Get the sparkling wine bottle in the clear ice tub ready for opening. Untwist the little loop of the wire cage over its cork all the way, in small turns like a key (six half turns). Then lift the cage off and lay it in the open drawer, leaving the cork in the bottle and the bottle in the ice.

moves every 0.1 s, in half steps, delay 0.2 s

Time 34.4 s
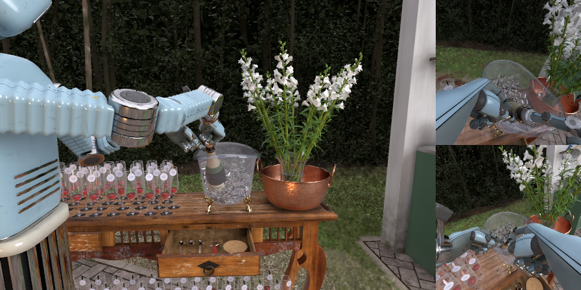C510 R482536499434569530557519580000t535619586i532667627m506562569r490558562l478557557e455506389 L482548526569563465479471407000t517418626i517391627m503432580r489437572l479440562e377546512

Ri500502498 Lt500501500i500502500m500499498r499500497l502500498
Lm500499497r499500496l502500496
Li500503499m500499496
Lm500499496r500500496l501500497
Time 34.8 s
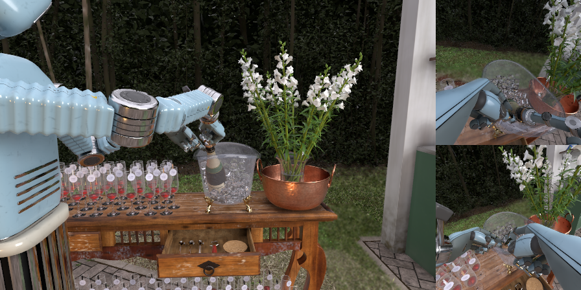C510 R482536499434569530557519580000t535619586i532667627m506562569r490558562l478557557e455506389 L482548526569563465479471407000t517420626i517391628m503432580r489437571l479440562e377546512

Lr500500496l501499498
hold
Ri499502499 Ll501500499
R498504505
Lm500501499r499499498
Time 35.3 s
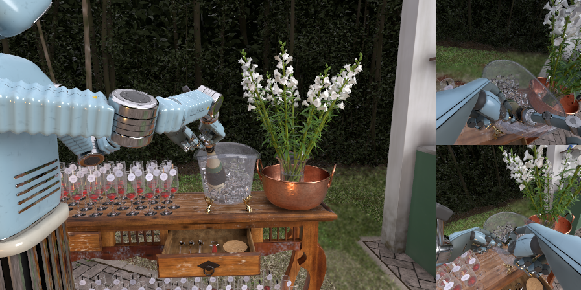C510 R482536499434569530556519580000t535619586i532667627m506562569r490558562l478557557e455506389 L482548526569563465479471407000t517420626i517393627m503430575r489437566l478439557e377546512

R497504503i500502499
hold
hold
Lr500500499
hold
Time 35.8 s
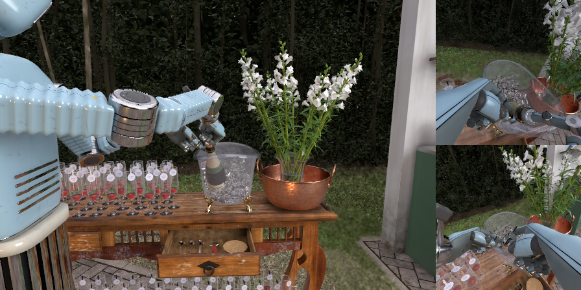C510 R482536499434569530556519580000t535619586i532666627m506562569r490558562l478557557e455506389 L482548526569563465479471407000t517420626i517393627m503431574r489437565l478439556e377546512

hold
L501500502498500501500
L501502504488500502500
L499504504479500505500
L500504506467500507500
L501504508456502509500
L501504508451502510500e529484509
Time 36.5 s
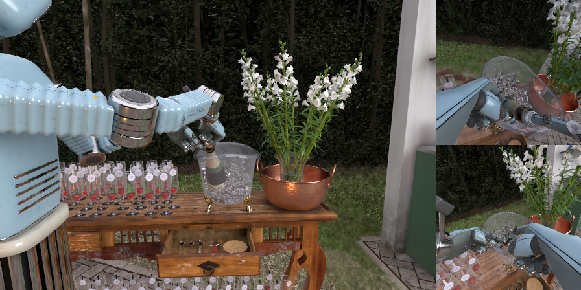C510 R482536499434569530556519580000t535619586i532667627m506562569r490558562l478557557e455506389 L482548526568561460480463409000t517420626i517393627m503431574r489437565l478439556e379546512

L500504506453502510500e529482511
L501502504461502509500
Ri500503499 L501502504473500507500
L501502502486500503500
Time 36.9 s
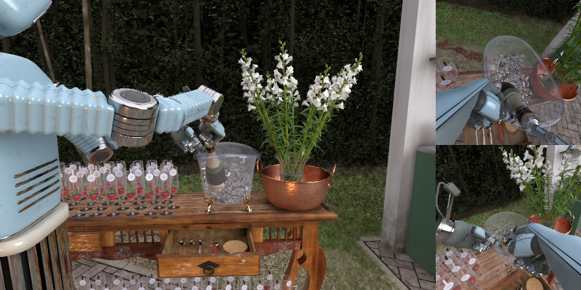C510 R482536499434569530557519580000t535619586i532666627m506562569r490558562l478557557e455506389 L482549526564548440483433428000t517420626i517393627m503431574r489437565l478439556e384543514

L499502503496500501500
hold
R497502503i500504498 L501500502l501500500
R497504503
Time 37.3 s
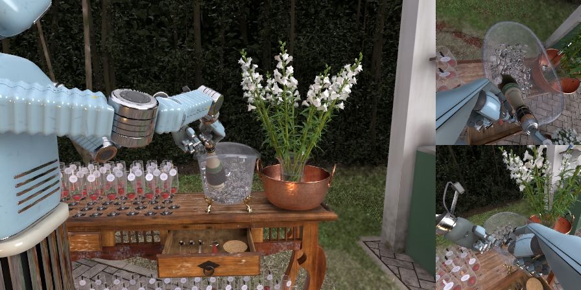C510 R482536499434569530557519580000t535619586i532667628m506562569r490558562l478557557e455506389 L482549526562541433484423438000t517420626i517393627m503431574r489437565l478439556e387543515

Ri500504497
Ri500504497
Ri500505497
Ri500504497
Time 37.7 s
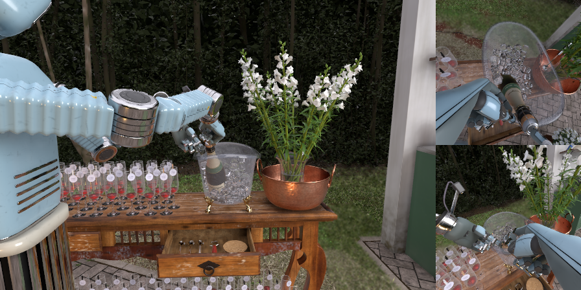C510 R482536499434569530556519580000t535619586i532667627m506562569r490558562l478557557e455506389 L482549526562542434485424437000t517420626i517393627m503431574r489437565l478439556e387542515

Ri500504497
Ri500504496
Ri500503497
Ri500502498 Lr500499499
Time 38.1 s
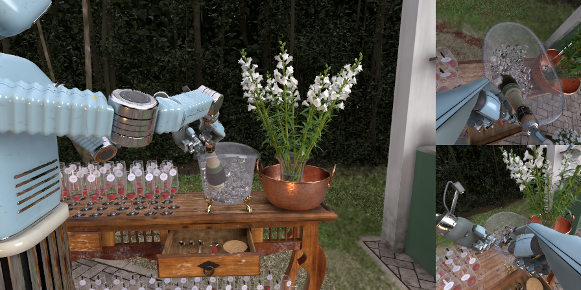C510 R482536499434569530556519580000t535619586i532667627m506562569r490558562l478557557e455506389 L482549526562542434485424437000t517420626i517393627m503431574r489437565l478439556e387542515

R497502503
hold
R497504503i501502499 L498500501506500498500t499500500i499500500m498500500r500500501
Ri501501500 L494498500516500497500t499505501i499497500m498500502r500500503l501500502
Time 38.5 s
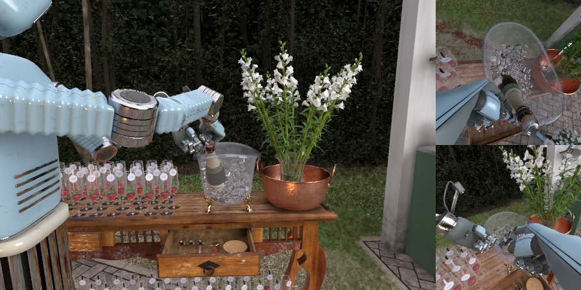C510 R482536499434569530556519580000t535619586i531667626m506562569r490558562l478557557e455506389 L482549526562542434485424437000t517420626i517393627m503431574r489437564l478439556e387542515

L489498499528500495500t500510501i499493500m498500505r500500506l500499503
L487498500537498492500t500513501i500493501r500500506l500500502
R496504506i500502499 L489498499541498490500t500509501l501499502
L490498497545500491500m500499503l501500502
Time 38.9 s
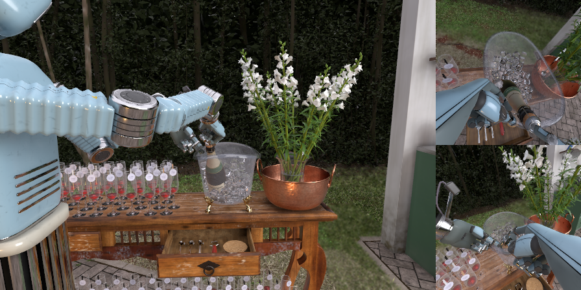C510 R482536499434569530557519580000t535619586i532667627m506562569r490558562l478557557e455506389 L481548527564550441483435426000t517426627i516388627m501431577r489437568l477439559e384543514

R495504504 L494498496544500491500t500506501
L497498497535498492500t500502499m500500502l501500501
L499498498525500494500t500502498l501500501
L499500498516500497500
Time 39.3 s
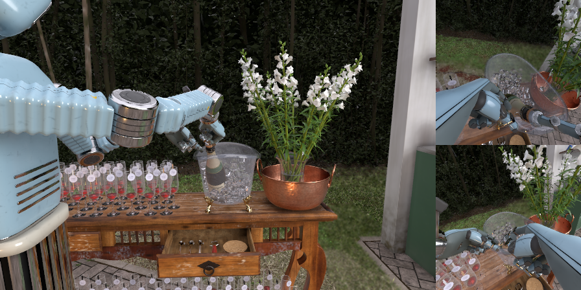C510 R482536499434569530557519580000t535619586i532667627m506562569r490558562l478557557e455506389 L479548527568562460480464409012t516436629i517384628m501430580r489437572l478438561e376546513

L500500500508500497500l502500501
hold
hold
Ll501501501
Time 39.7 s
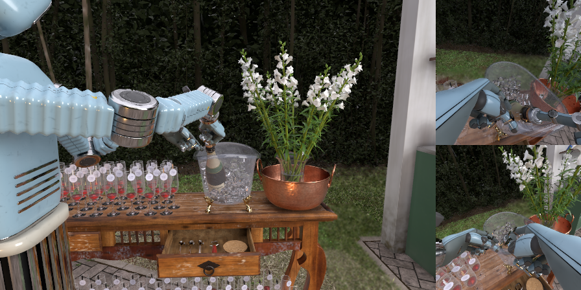C510 R482536499434569530557519580000t535619586i532667627m506562569r490558562l478557557e455506389 L479548527569564467479474406013t516437627i517384628m501430581r489437572l479438562e374547511

Lr501500500
Lt500498500i500502500m501500501
L503502501t500492501i500511499
L505504502t500491501i500501500
L507502502t500490498i501513498m500500498r500500497l501500498
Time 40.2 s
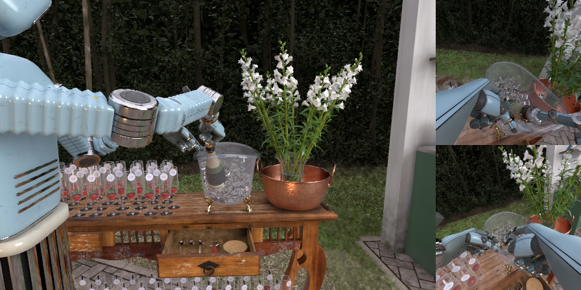C510 R482536499434569530557519580000t535619586i532667627m506562569r490558562l478557557e455506389 L479548527569564467479474406013t516437627i517384628m502430581r490437572l479439562e374547511

L509500501t499500500i500505500m500499501r500500499l501500500
L509500501t500498499i500505500l501500501
L509500501i499504501
L506500500t500498499
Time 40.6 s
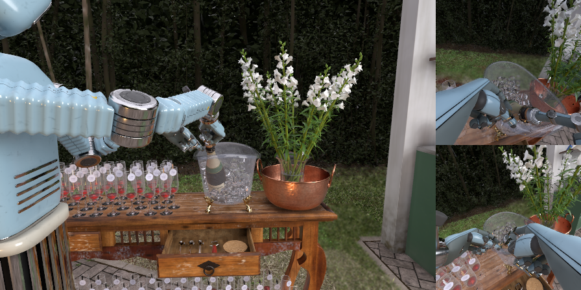C510 R482536499434569530557519580000t535619586i532667627m506562569r490558562l478557557e455506389 L481548527569564467479474406000t516428627i517391627m502431580r490438571l479439561e375547511

L506500500
Ri499502499
hold
Lt499502502
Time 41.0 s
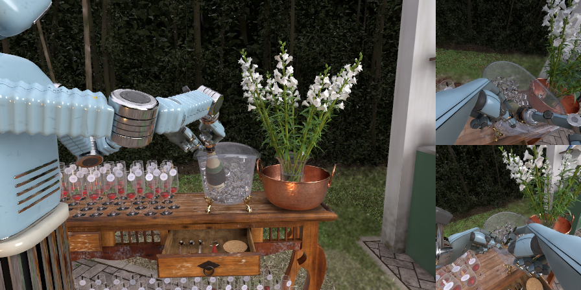C510 R482536499434569530557519580000t535619586i532667627m506562569r490558562l478557557e455506389 L482549526569564467479474406001t516428627i516390628m502431580r491438572l480439562e377547511

Ri500501499 Lt500502500i501502499m500499501l501500500
Lt499503501i500503499
Lt500497498i500505499
Lt500492499i500504500
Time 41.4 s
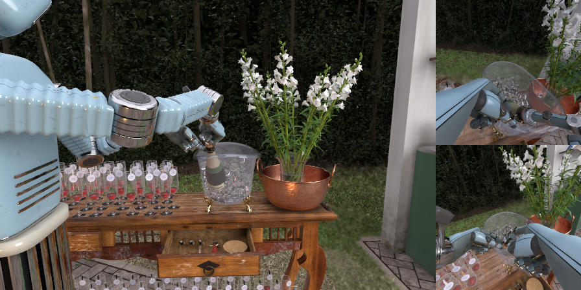C510 R482536499434569530557519580000t535619586i532667627m506562569r490558562l478557557e455506389 L482548526569564467479474406001t516428628i516390628m502432580r491438572l480439562e377547511

Lt500490498i500505500
Lt500493499
Lt500501500
R496506506 Lt500495498i499500500
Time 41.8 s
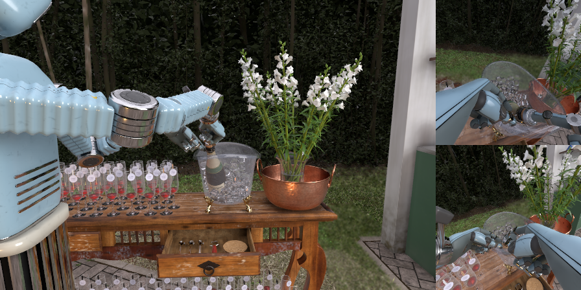C510 R482536499434569530557519580000t535619586i532667627m506562569r490558562l478557557e455506389 L482548526569564467479474406000t516423627i517390627m502431580r491438572l480439562e377547511

Lt500498499i500501500
R495504504 Lt500496499i500503500m500499499r500499497l500500498
Lt500505501i500505500m500499501r500499500l500500501
hold
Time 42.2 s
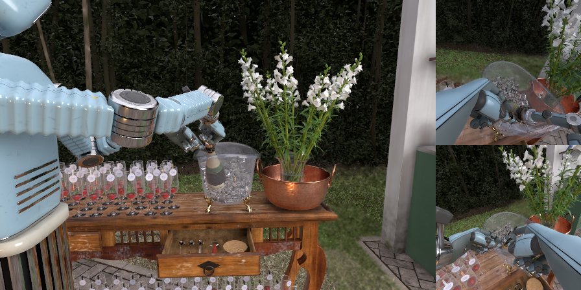C510 R482536499434569531557519580000t535619586i532666627m506562569r490558562l478557557e455506389 L482548526569564467479474406000t516420626i516389627m502431580r491438572l480439562e377547511

R497506503 Lt500495499r500500501
Ri500502500 Lt500501500i500505500
Lt500502500l501500500
Lt500501500i499500500
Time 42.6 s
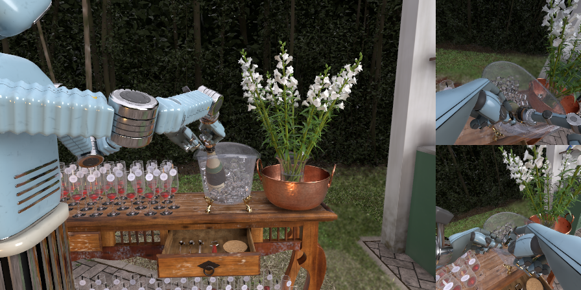C510 R482536499434569530557519580000t535619586i532666627m506562569r490558562l478557557e455506389 L482548526569564467479474406000t517423627i517390627m502431580r491437572l479439563e377547511

Ri499503498 Lt500502500
Ri499502498
Lt499502500i500501500
R495504504i499503498 Lt499498500i500501500
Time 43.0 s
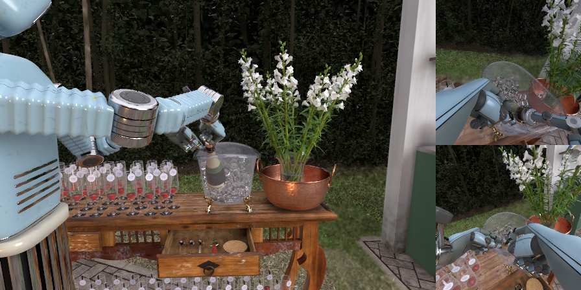C510 R482536499434569531557519580000t535619586i532666628m506562569r490558562l478557557e455506389 L482548526569564467479474406000t517423626i516389628m503431580r491437572l479439563e377547511

Lt499496500
R495506504i500503498 Lt500496500i500501500
Ri500503498 Lt500502500i500501500
Lt500495499i500501500
Lt500496499i500502500r500500499l501500499
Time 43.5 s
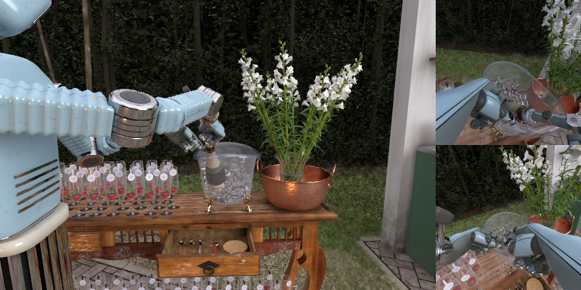C510 R482536499434569530557519580000t535619586i531667627m506562569r490558562l478557557e455506389 L482548526569564467479474406000t516422627i516388628m503431581r491437572l479439563e377547511

Lt501490497i501510498m500500498r500500497l501500497
Lt500496499i500505500m499499501r499500500l501500500
Lt500501500i500505500
Ri500503499 Lt500501500i499504500r500500501
